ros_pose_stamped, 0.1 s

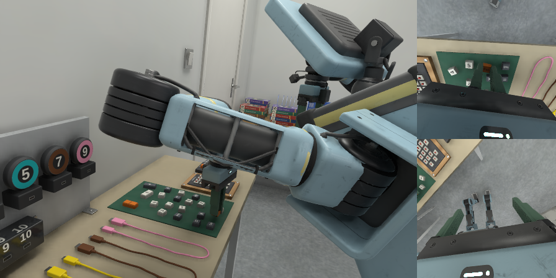R 331 -156 233, 0 0 -100, 0 -100 0, 110. L 379 191 31, 0 0 -100, -27 96 0, 17. Base. Camera -35 717 398, 64 -72 -27, -73 -68 10
right_pose: {position: {x: 0.3305, y: -0.1556, z: 0.2330}, orientation: {x: -1.000, y: 0.000, z: 0.000, w: 0.000}}
right_gripper: {position: 0.1100}
left_pose: {position: {x: 0.3794, y: 0.1911, z: 0.0314}, orientation: {x: 0.136, y: -0.991, z: 0.000, w: 0.002}}
left_gripper: {position: 0.0167}
base: {forward: 0.0000, left: 0.0000, turn_left: 0.000}

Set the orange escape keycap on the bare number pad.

right_pose: {position: {x: 0.3305, y: -0.1556, z: 0.2329}, orientation: {x: -1.000, y: 0.000, z: 0.000, w: 0.000}}
left_pose: {position: {x: 0.3915, y: 0.1838, z: 0.0494}, orientation: {x: 0.251, y: -0.968, z: 0.000, w: 0.002}}
left_gripper: {position: 0.0000}
